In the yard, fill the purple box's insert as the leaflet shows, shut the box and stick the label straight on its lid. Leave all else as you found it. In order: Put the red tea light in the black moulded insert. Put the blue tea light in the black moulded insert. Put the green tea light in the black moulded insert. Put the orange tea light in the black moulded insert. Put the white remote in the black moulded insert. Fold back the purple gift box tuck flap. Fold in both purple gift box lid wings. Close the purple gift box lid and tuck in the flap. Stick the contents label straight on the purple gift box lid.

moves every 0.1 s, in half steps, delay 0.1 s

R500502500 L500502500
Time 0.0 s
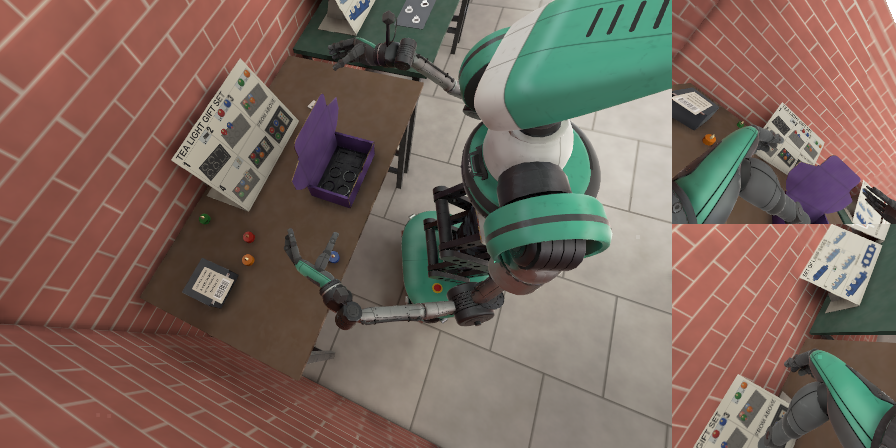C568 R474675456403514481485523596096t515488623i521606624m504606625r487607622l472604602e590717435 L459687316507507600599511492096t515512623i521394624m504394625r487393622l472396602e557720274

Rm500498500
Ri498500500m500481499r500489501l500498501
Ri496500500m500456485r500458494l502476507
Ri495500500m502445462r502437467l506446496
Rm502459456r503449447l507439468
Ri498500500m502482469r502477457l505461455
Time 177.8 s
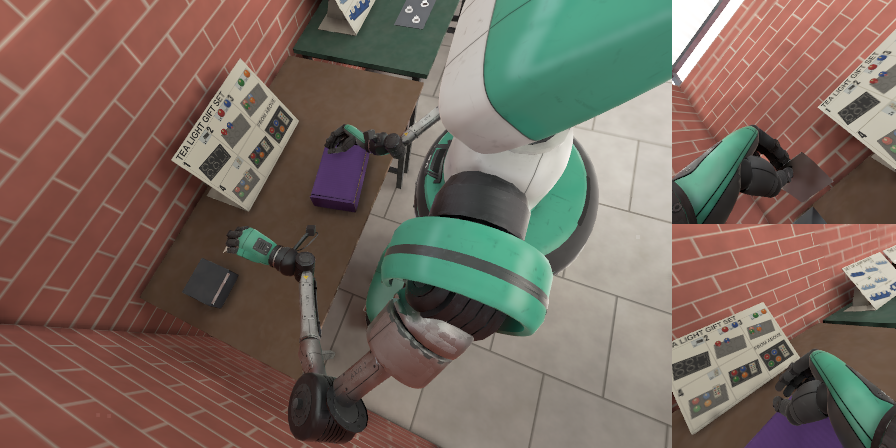C568 R466710398414548483474487596006t515536624i521558626m504558625r488558622l473560609e584659414 L405693317422557525549581468000t515456623i521445624m505445624r488449621l473446610e475646225

hold
hold
hold
B500499501
B497495502
B494489504
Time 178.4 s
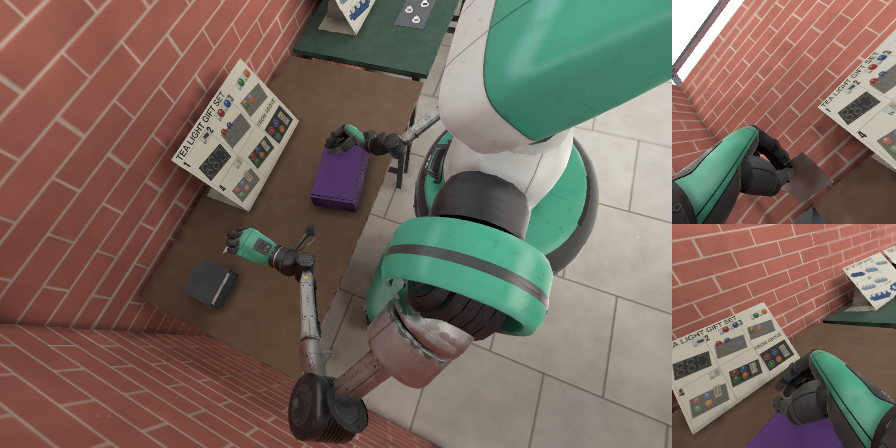C568 R466710398414548483474487596006t515536624i521558626m504558625r488558622l473560609e584659414 L405693317422557525549581468000t515456623i521445625m505445624r488449621l473446610e475646225

B491483507
B488477509
B485472511
B483468513
B481464514
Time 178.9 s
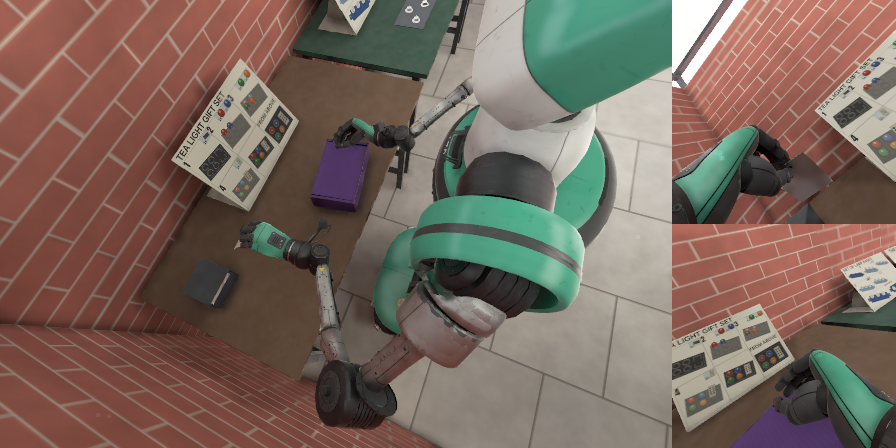C568 R473710404415548480471487595006t515536624i521558626m504558625r488558622l473560609e590659422 L415693321421557522550581469000t515456623i521445625m505445624r488449621l473446610e486646230

B480461515
B479458516
B478457517
B477456517
B478457517
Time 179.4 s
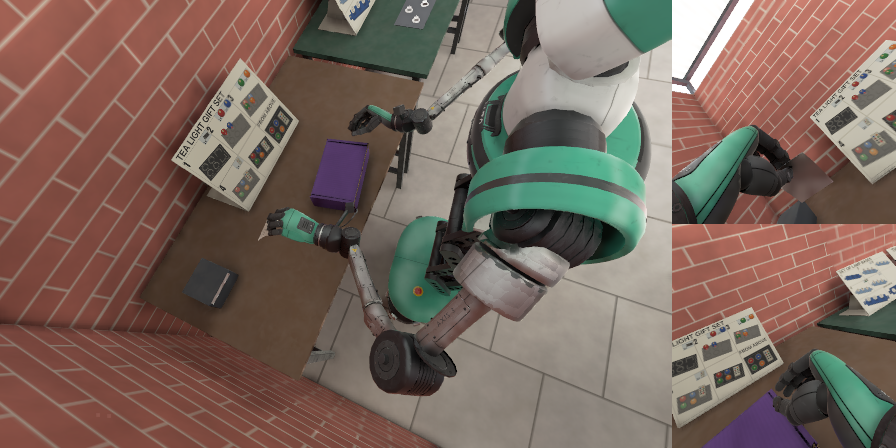C568 R485710414416549476466487593006t515536624i521558626m504558625r488558622l473560609e602659439 L432693328420557518552581472000t515456623i521445625m505445624r488449621l473446610e509646242

B479458517
B480461516
B481464514
Lt500494498i500507498m500505498l500501500 B483468512
B485472511
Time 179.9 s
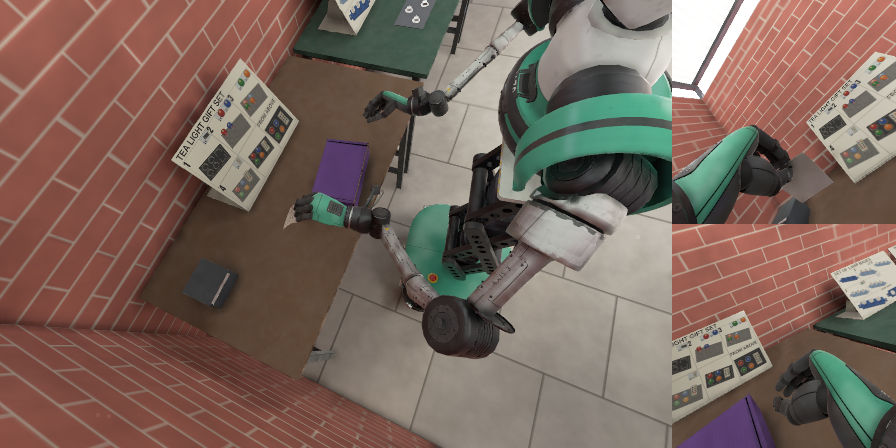C568 R499710427418548470460487591006t515536624i521558626m504558625r488558622l473560609e613659458 L451692337419557513553581475000t515456623i521445625m505445624r488449621l473446610e532646256

B488477509
Lt500492497i500507497 B491482507
B494488505
hold
hold
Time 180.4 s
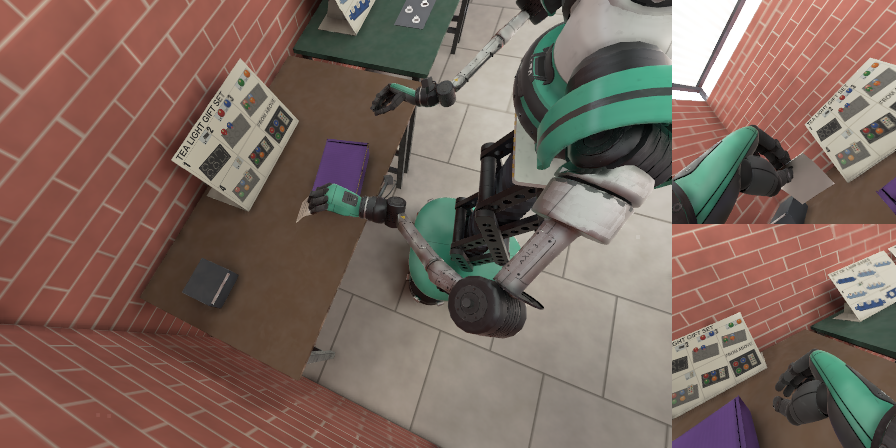C568 R505710432418548468457487590006t515536624i521558626m504558625r488558622l473560609e618659468 L459692342419557511554581477000t515457624i521446625m504446624r488449621l473447610e544646263

hold
hold
hold
hold
R489502492502494498500 L507494519
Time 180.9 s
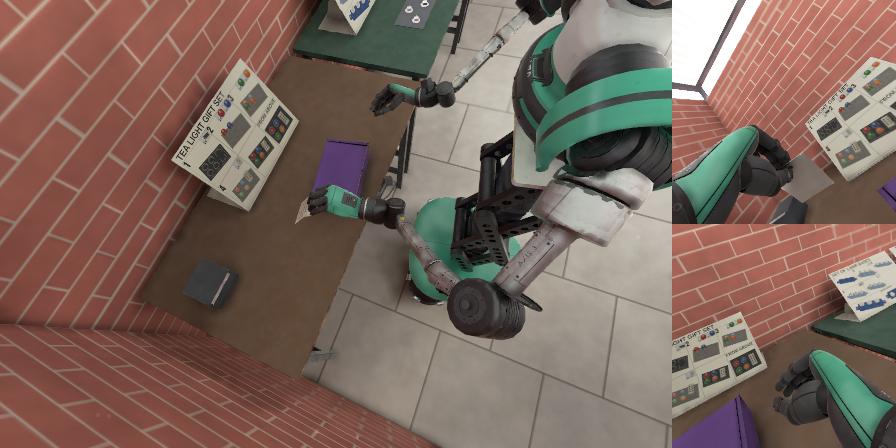C568 R504710432419549468457487590006t515536624i521558626m504558625r488558622l473560609e618659468 L459693341419557511554581477000t515457624i521446625m504446624r488449621l473447610e544646263

R472500478503488493500 L512486539504498497500
R461498469504482487500 L519482562509496491500
R457500468506476483500 L526482579512492486500
R455500468508474483500 L530494591514494486500e484534555
R453498471508472483500 L533510596515498492500e486540565
